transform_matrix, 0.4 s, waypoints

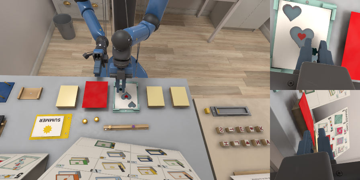R 469 -143 900, 100 -4 2, -2 -7 100, 14. L 567 -24 910, 46 -1 -89, -1 -100 1, 15. Base. Camera 869 -24 1459, -47 11 -87, 4 99 10
right matrix: 0.039 -0.021 0.999 0.469 0.996 -0.074 -0.041 -0.143 0.075 0.997 0.018 0.900; gripper: 0.014
left matrix: 0.887 -0.011 0.463 0.567 -0.007 -1.000 -0.010 -0.024 0.463 0.006 -0.887 0.910; gripper: 0.015
base: 0.000 0.000 0.000

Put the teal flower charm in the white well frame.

right matrix: 0.002 -0.001 1.000 0.475 1.000 -0.003 -0.003 -0.142 0.003 1.000 0.001 0.888
left matrix: 0.889 -0.007 0.458 0.542 -0.003 -1.000 -0.008 -0.024 0.458 0.006 -0.889 0.903; gripper: 0.011
